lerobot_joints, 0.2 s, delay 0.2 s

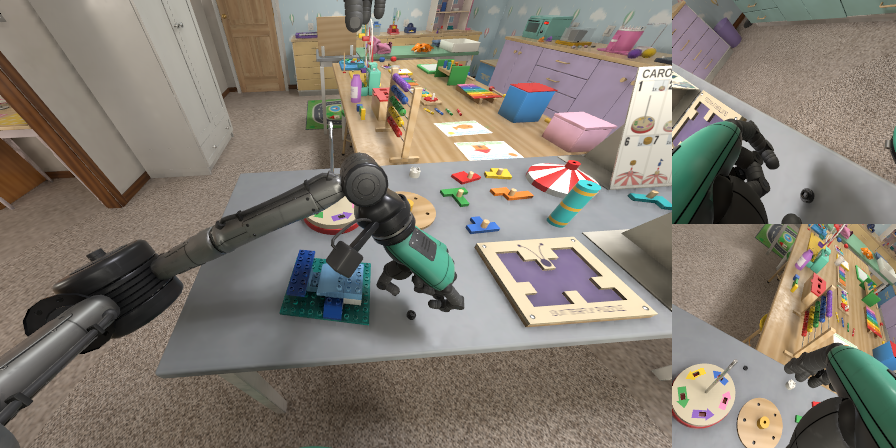R joints 138 15 -74 77 -99 102 -119, 544 14 394, 0 0 -100, 100 0 0, 96, tips 15 -12 123, 21 106 124, 4 106 125, -13 107 122, -28 104 102. L joints 78 20 -64 106 86 -80 -31, 401 -91 56, 0 1 -100, 33 95 1, 27, tips 16 -18 106, 16 -76 107, 6 -43 74, -10 -40 65, -22 -40 59. Torso joints 130. Base. Head 5 28. Camera 214 7 405, 71 8 -70, 8 -100 -2
{"right_j1.pos": 137.5, "right_j2.pos": 14.6, "right_j3.pos": -74.5, "right_j4.pos": 77.4, "right_j5.pos": -98.8, "right_j6.pos": 102.4, "right_j7.pos": -118.9, "right_grip.pos": 100, "right_thumb_x.pos": 14.9, "right_thumb_y.pos": -12.0, "right_thumb_z.pos": 123.1, "right_index_x.pos": 21.1, "right_index_y.pos": 105.6, "right_index_z.pos": 124.2, "right_middle_x.pos": 3.9, "right_middle_y.pos": 106.3, "right_middle_z.pos": 125.3, "right_ring_x.pos": -12.5, "right_ring_y.pos": 106.7, "right_ring_z.pos": 121.6, "right_little_x.pos": -28.1, "right_little_y.pos": 104.4, "right_little_z.pos": 102.2, "left_j1.pos": 77.8, "left_j2.pos": 19.8, "left_j3.pos": -64.1, "left_j4.pos": 106.1, "left_j5.pos": 86.2, "left_j6.pos": -79.8, "left_j7.pos": -31.3, "left_grip.pos": 28, "left_thumb_x.pos": 16.4, "left_thumb_y.pos": -17.6, "left_thumb_z.pos": 106.3, "left_index_x.pos": 16.3, "left_index_y.pos": -76.3, "left_index_z.pos": 107.0, "left_middle_x.pos": 6.1, "left_middle_y.pos": -43.3, "left_middle_z.pos": 74.2, "left_ring_x.pos": -9.8, "left_ring_y.pos": -40.5, "left_ring_z.pos": 65.5, "left_little_x.pos": -21.9, "left_little_y.pos": -39.7, "left_little_z.pos": 58.6, "t1.pos": 129.7, "forward.pos": 0.0, "left.pos": 0.0, "turn_left.pos": 0.0, "pan.pos": 5.0, "tilt.pos": 28.1}

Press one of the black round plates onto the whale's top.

{"right_j1.pos": 137.5, "right_j2.pos": 14.7, "right_j3.pos": -74.5, "right_j4.pos": 77.5, "right_j5.pos": -98.8, "right_j6.pos": 102.3, "right_j7.pos": -118.9, "right_grip.pos": 100, "right_thumb_x.pos": 14.9, "right_thumb_y.pos": -12.0, "right_thumb_z.pos": 123.1, "right_index_x.pos": 21.1, "right_index_y.pos": 105.6, "right_index_z.pos": 124.3, "right_middle_x.pos": 3.9, "right_middle_y.pos": 106.3, "right_middle_z.pos": 125.3, "right_ring_x.pos": -12.6, "right_ring_y.pos": 106.7, "right_ring_z.pos": 121.6, "right_little_x.pos": -28.2, "right_little_y.pos": 104.3, "right_little_z.pos": 102.2, "left_j1.pos": 74.8, "left_j2.pos": 18.9, "left_j3.pos": -66.3, "left_j4.pos": 103.4, "left_j5.pos": 84.8, "left_j6.pos": -77.7, "left_j7.pos": -37.1, "left_grip.pos": 28, "left_thumb_x.pos": 16.2, "left_thumb_y.pos": -17.4, "left_thumb_z.pos": 105.9, "left_index_x.pos": 16.2, "left_index_y.pos": -75.9, "left_index_z.pos": 107.0, "left_middle_x.pos": 6.2, "left_middle_y.pos": -43.3, "left_middle_z.pos": 74.3, "left_ring_x.pos": -9.8, "left_ring_y.pos": -39.9, "left_ring_z.pos": 65.8, "left_little_x.pos": -21.1, "left_little_y.pos": -39.1, "left_little_z.pos": 59.6, "t1.pos": 129.7, "forward.pos": 0.0, "left.pos": 0.0, "turn_left.pos": 0.0, "pan.pos": 4.9, "tilt.pos": 28.1}
